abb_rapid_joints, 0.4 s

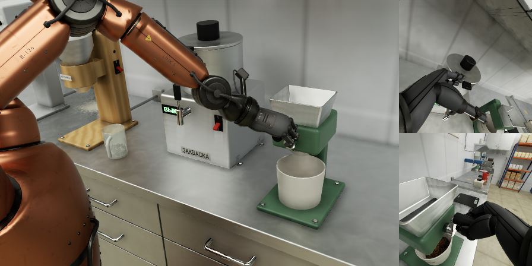R joints -47 68 -47 91 16 -9 74, 659 -5 249, 47 47 -74, 70 -72 -1, 2, tips 15 33 103, 18 47 104, 3 48 105, -10 49 103. L joints 17 -14 -21 142 -62 -30 116, 397 345 456, 78 -58 -22, -52 -81 26, 81, tips 13 10 103, 18 -89 104, 3 -89 105, -11 -90 102. Torso joints 320. Camera 358 -772 658, 12 89 -44, 98 -17 -8
T_ROB_R: MoveAbsJ [-46.6,67.6,-47.2,91.4,15.8,-9.1,73.8], vmax, fine, tool0;
T_ROB_R: g_MoveTo 2.0;
T_ROB_R: Set_thumb [15.2,33.2,103.2];
T_ROB_R: Set_index [17.6,47.2,104.5];
T_ROB_R: Set_middle [3.3,48.5,105.3];
T_ROB_R: Set_ring [-10.5,48.6,102.5];
T_ROB_L: MoveAbsJ [17.3,-14.5,-21.4,141.7,-61.8,-30.3,116.4], vmax, fine, tool0;
T_ROB_L: g_MoveTo 80.6;
T_ROB_L: Set_thumb [12.6,10.3,103.3];
T_ROB_L: Set_index [17.8,-89.0,104.3];
T_ROB_L: Set_middle [3.3,-89.5,105.3];
T_ROB_L: Set_ring [-10.6,-90.1,102.1];
Set_torso [320.4];

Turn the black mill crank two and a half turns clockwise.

T_ROB_R: MoveAbsJ [-46.2,67.0,-46.8,92.3,15.4,-9.9,73.6], vmax, fine, tool0;
T_ROB_R: g_MoveTo 22.4;
T_ROB_R: Set_thumb [13.1,22.6,102.9];
T_ROB_R: Set_index [17.7,68.5,104.8];
T_ROB_R: Set_middle [3.3,63.5,105.3];
T_ROB_R: Set_ring [-10.5,62.6,102.5];
T_ROB_L: MoveAbsJ [17.3,-14.4,-21.3,141.7,-61.4,-30.1,116.2], vmax, fine, tool0;
